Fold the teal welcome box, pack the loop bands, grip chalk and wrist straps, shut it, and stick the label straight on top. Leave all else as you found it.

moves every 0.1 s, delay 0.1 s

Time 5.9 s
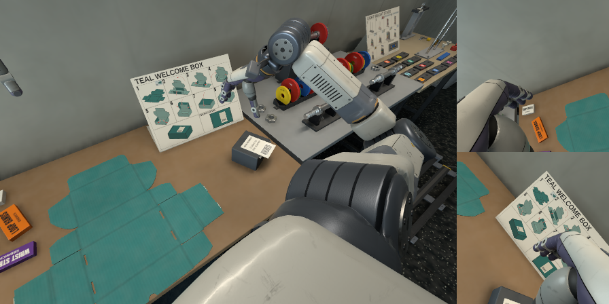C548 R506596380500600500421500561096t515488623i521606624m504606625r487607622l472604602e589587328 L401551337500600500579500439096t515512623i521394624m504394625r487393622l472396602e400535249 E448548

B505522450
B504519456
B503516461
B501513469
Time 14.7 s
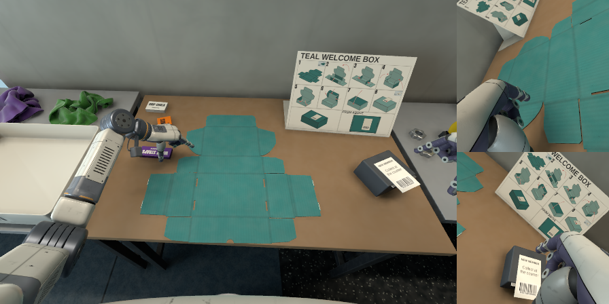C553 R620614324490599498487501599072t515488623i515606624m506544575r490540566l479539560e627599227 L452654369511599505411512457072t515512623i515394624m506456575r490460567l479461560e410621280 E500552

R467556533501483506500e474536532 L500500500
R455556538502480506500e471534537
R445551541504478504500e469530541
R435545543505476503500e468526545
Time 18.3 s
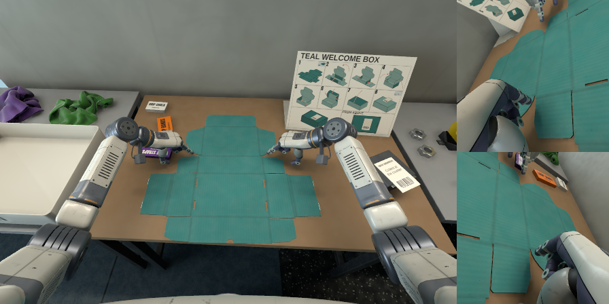C553 R547662368489599505411488544050t515507620i515601625m506544575r490540566l479539560e588622278 L452662368511599505411512457049t515493620i515401626m506456575r490460566l479461559e411623279 E500552

R500505500t500510500i500486503m500500497r500501498l500500498 L500504500t500490500i500513502m500500497r500500498l500500498
R500504500t500503495i500492500m500499500r500501500l501500500 L500504500t501496495i500507499m500501500r500500501l501500500
R500504500t500502493i500494499l500500501 L500504500t501498493i500502498r500500501
Ri500498495m500500501l500500501 L500503500t500503494i500498497m500500501r500500501l500500501
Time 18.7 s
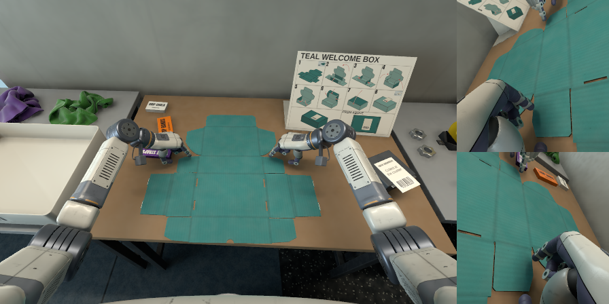C553 R547664368489599505411488544035t516517612i515590627m506543574r490541566l479539559e587622278 L452664368511599505411512457033t516483612i515412627m506457574r490460566l479461559e411623279 E500552

Ri500493488 Lt500500497i500506488
Ri501489482 Li501511482
Rt501502499i501491491 Lt500499499i501510484
Rt501509498i501492504m500500498r500500498l500500498 Lt500492498i500505504m500500499r500500498l501500499
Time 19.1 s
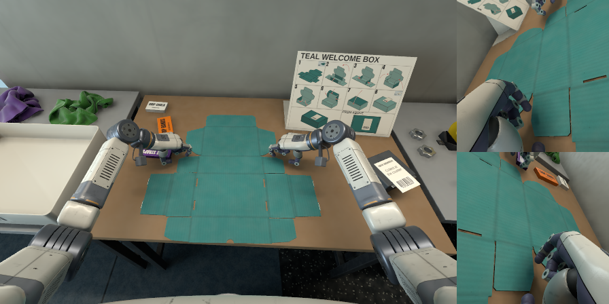C553 R547664368489599505411488544029t516517607i516579611m506544574r490541566l479539560e587622278 L452665368511599505411512457029t516483607i516421611m506456574r490460566l478461559e412623279 E500552

R499504500500500499500t500499499i500499497m500500501r500499500l501500500 L501503500500500501500t499500500i500501499m501500500r500500499l501500500
R497510501500500498500t500503499i500496495m500500499r500500499l500500499 L503509500499500502500t500502500i500500496r500500501
R495515501499500497500t500507498i501491492m500500497r500500497l500501498 L504515501498500503500m500500501r500500501l500500501
R495516501498500497500t500497501i500503498m500500501r500500501l500500501 L504517501498500504500i500499498
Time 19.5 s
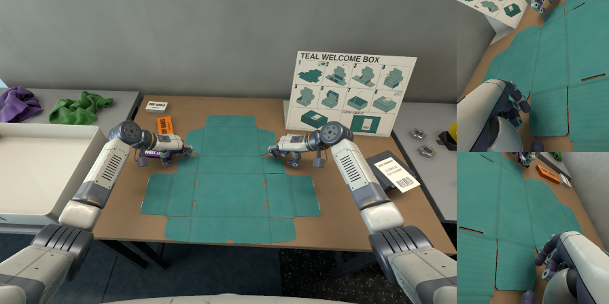C553 R547667368491599505411490544022t516521606i516573609m506544573r490540565l479539559e587623278 L453667368510599504410511457027t516482607i516423608m507456574r490460566l479461559e412623279 E500552

R496513501498500497500m500500502 L503513501
R499507500t500492501i499507500
hold
L500501499
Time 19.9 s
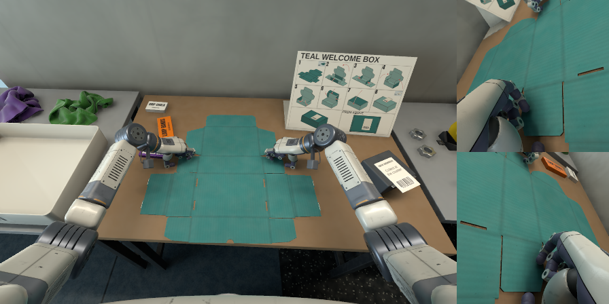C553 R545671368494600503411493544027t516518607i516577608m506544574r491540566l479539560e584623279 L454671369507600503410507457028t516483607i516423608m506456574r490460566l479461560e414623280 E500552

L500501500
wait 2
R500501501 L500502500
R500502501
L500503500t499500500
R500503500
hold
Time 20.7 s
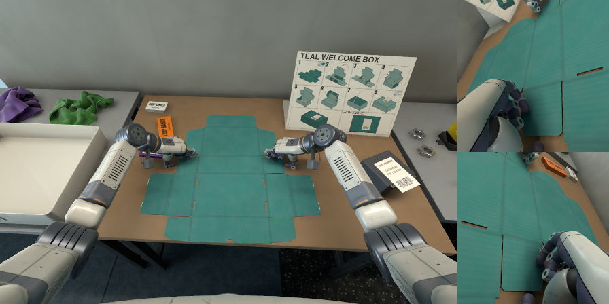C553 R546671368494600503411493544028t516517606i516577608m506544574r490540566l479539560e584623280 L454671369506600503410507457028t516483606i516423608m506456575r490460566l479461560e414623280 E500552

hold
R496502500 L504503500
R492502500 L508502500
R490501500t500499500 L509502500t500501500
R493501500 L507501500499500501500
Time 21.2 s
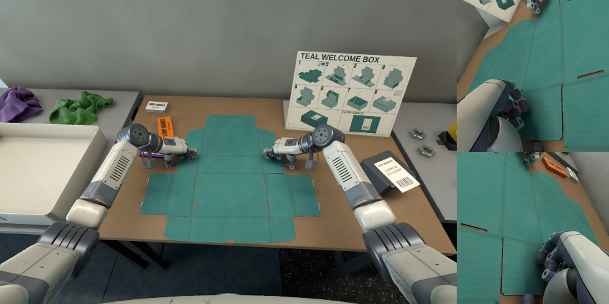C553 R544671368494600503411493544029t516517607i516577607m506544574r490540566l479539560e584623280 L455671369506600503410507457028t515483606i516423608m506456575r490460566l479461560e414623280 E500552

R495498500499500497500 L505499500498500504500
R496495501497500494500t501501500 L504495501497500506500
R495489501497500494500 L504489501497500506500t502499499
R494484500497500496500t502502499 L505483500498500504500t502498499
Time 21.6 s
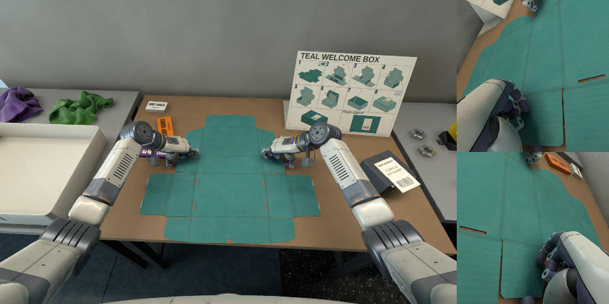C553 R543670368500600500410499544030t515515607i516577608m506544574r490540566l479539560e584622280 L456670368500600500410500457030t515485607i516423608m506456575r490460566l479461560e415623281 E500552

R491478499499500499500 L508478500500500500500t503498499
R487474500502500503500t503503498 L513475499502500496500
R483475499504500508500 L518474500504500492500t503497499
R479478499505500512500t501501500i500499500 L521477499505500488500t502499500i500501500
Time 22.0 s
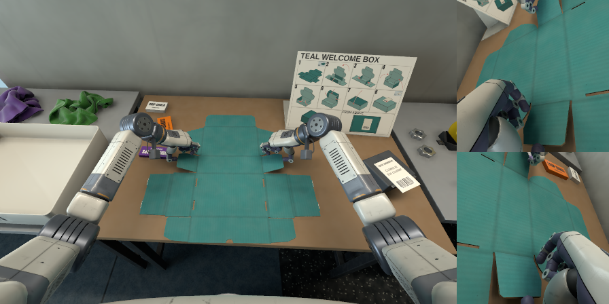C553 R541662368501600500410501544030t515515607i516577608m506544574r490540566l479539560e584621282 L458663369500600500410500457030t515485607i516423608m506456575r490460566l479461560e414621283 E500552

R476483499506500514500t500503500i500497499m500500499r500500499l500500499 L524483499505500486500t501497500i501503499m500500499r500500499l500500499
R474488500506500514500t501501500i500499500m500499500 L526488499506500486500t501496500i501504499m500500497r500500497l500500498
R472495500506500514500t501505499i500497499m500500499 L528495499506500486500t501495499i501504499l500500497
R471502500506500514500t502506499i501495499m500500497r500500497l500501498 L529502499506499486500t501494499i500505499m500500497r500500497
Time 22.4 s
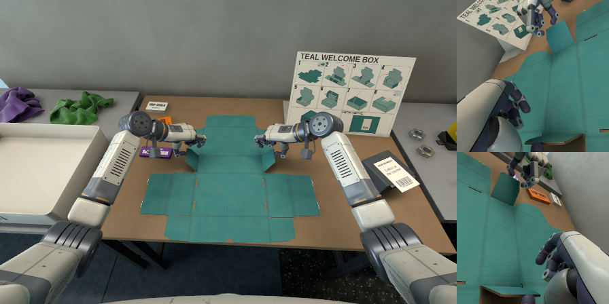C552 R531653369482598509412480543027t515518606i516575607m506543574r491540566l479539559e583623281 L468652369518598509412520458026t515482606i517426607m506456573r490460564l479461558e416624282 E500552

R469510500506500513500t501506499i501495499m500500497l501500497 L531510500505499487500t501495499i500505499m500500497r500499498l501499498
R469516500505500510500t500504500i500495499m500500497r500500497l501500497 L531517500505500490500t500497500i500505499m500500497r500499498l501499498
R470521500504500508500t500502500i500496499m500500497r499501498l500501498 L530520500504500492500t500498500i500504500r500499498l500499498
R474520499503500506500t500501500i500498500l500501499 L526520499503500494500i500502501l500500499e510505495
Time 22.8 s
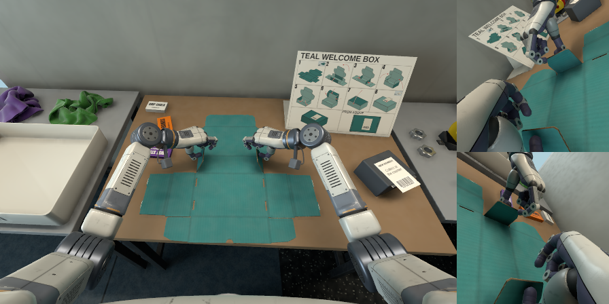C553 R519655368467593516416464541016t516525605i517569606m506544570r491540562l479539556e577628275 L480655368533593516416536460016t516475605i517432606m506456569r490459562l479460555e422628276 E500552

R482524497t500501501i500499501m500500499 L517523498t501498500i500502501e505503498
R489526498t501502500i500498500m500500501 L509526498t501500501i500498501m500500506r500501505l500501505e505502498
R498523500t501504500i500496500m501500500e501500499 L502523499t501502502e504502497
R505516500t501498501i500501501m500500506r500500502l500500502e508498500 L497517500
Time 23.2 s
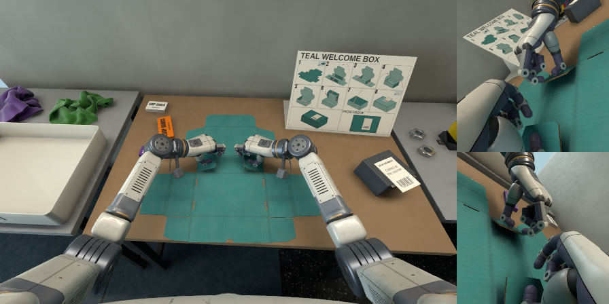C553 R512665368464591518418460540012t517528605i518567606m506544569r490541561l479540555e571630274 L487664368536591517418540460013t517473605i518433607m506457572r490460563l479461557e426630275 E500552

R507508500t500496502m500500505e508498500 L495509500
R504503500t499492502i499504501r500500502e504499499 L496504500t499504501i499498500
R504492501t499491502r500500502l500500502 L495492501t499506501
R507478502499500498500t499489502i500503501r500500502 L492478502499500502500t499509502i500497501
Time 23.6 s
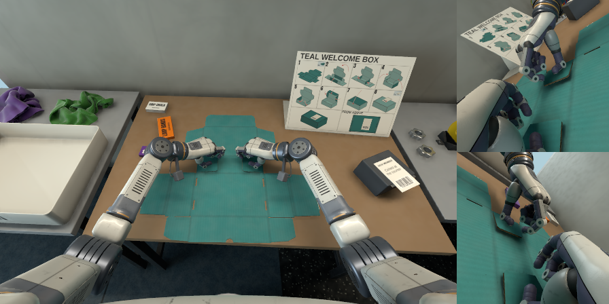C552 R514666368464592518418460540014t517527606i517569607m506544574r490541564l478540557e573630275 L486666368536592517417540460014t518473606i517431607m506456574r490460566l478461560e426630275 E500552

R512465501498500497500i500503500 L487465501498500503500t499507501
R517461498498500495500t499493500i499504500l501499501 L483461499498500504500t499507500i500496500
R525466495497500494500t499500499r500499501 L474466496497500506500t499501499i499497500
R530474493496500493500t500502499i500502500 L470474493497500507500t500499499
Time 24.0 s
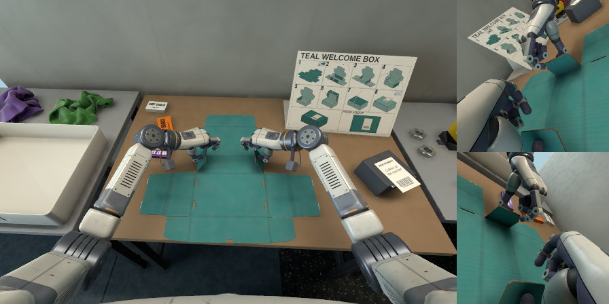C553 R518655367468593516416464541026t516517608i517572608m506544574r490541565l478540559e579627275 L481655368533593516416536459025t516482607i517428608m506456574r490460566l478461560e420628276 E500552

R531485489496500494500i500501500 L470485489497500507500
R526495484497499494500i500501500 L475495484497501506500i500499500
R523501478497498495500 L478501477497502505500
R521502473498498495500t500499500i500501500 L479503472497502505500t500501500
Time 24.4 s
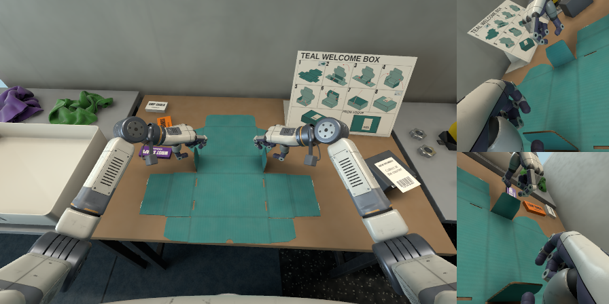C553 R531648362477597511413475542025t516519607i516574608m506544574r490540566l479539560e588624274 L468648362523597511413525459025t516481606i516425608m506456574r490460566l478461560e411625275 E500552

R520505466498498496500 L480505467497502505500
R519507461498497495500i500501500 L480506462498503505500i500499500
R517510454497497496500 L482510455498504504500
R515513449498496496500t500499500i500501500 L483514449498504504500t500501500i500499500e479502457
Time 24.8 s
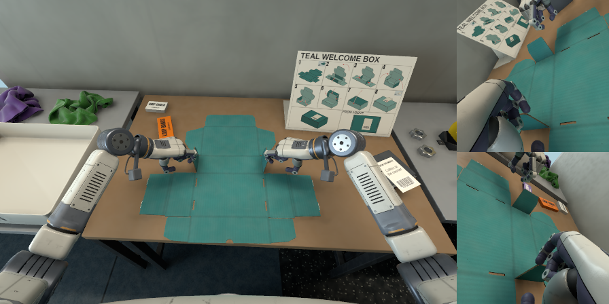C553 R540650348483598508410482540027t516518607i516575608m506544574r490540566l479539560e597624264 L460650348517598508410518461026t516482606i516425608m506456574r490460566l478461560e402625265 E500552

R513518443498496497500e519499451 L485519444498504503500
R512523438498495497500i500501500 L487523439499505503500t500501500i500499500
R509530432498495498500 L490529433499505502500
R506532434499494498500 L493532433499505502500
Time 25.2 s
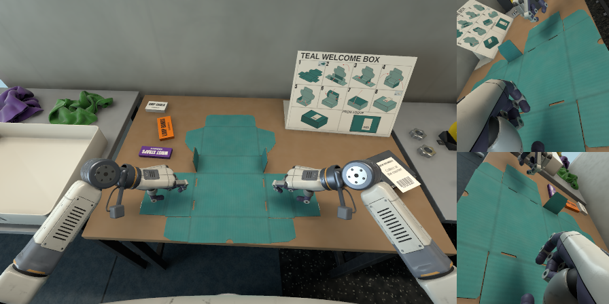C553 R544657328487599505408486536028t516517607i516576608m506544574r490540566l479539560e605623245 L454657328513599505407514465027t516482606i516424608m506456574r490460566l478461560e394625246 E500552

R503522456 L496522455
R502509483 L498509482499502500500
R501502500
hold
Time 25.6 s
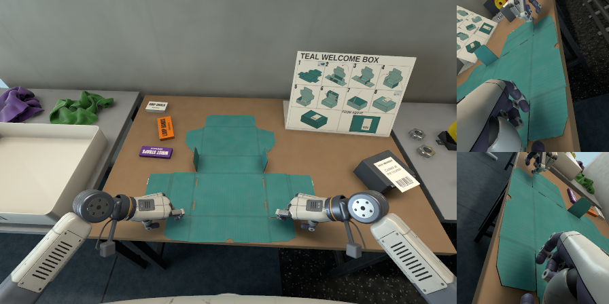C552 R546665310488599504406488531028t516517607i516577608m506544574r490540566l479539560e610619230 L452665310512599504406513470028t516483607i516423608m506456574r490460566l478461560e389621230 E500552

hold
hold
hold
R500500500
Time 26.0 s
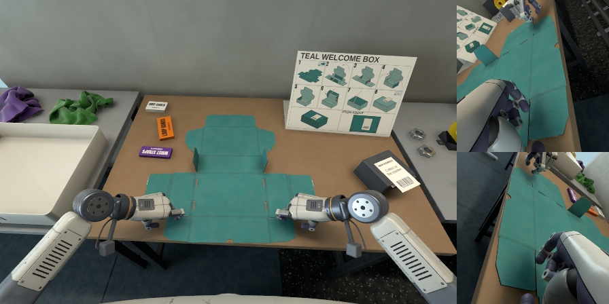C553 R546665310488599504406488531028t516517607i516577608m506544574r490540566l479539560e610619230 L452665310512599504405512470028t516483607i516423608m506456574r490460566l478461560e389621230 E500552

hold
hold
hold
R498507500500500498500 L501507500500500502500
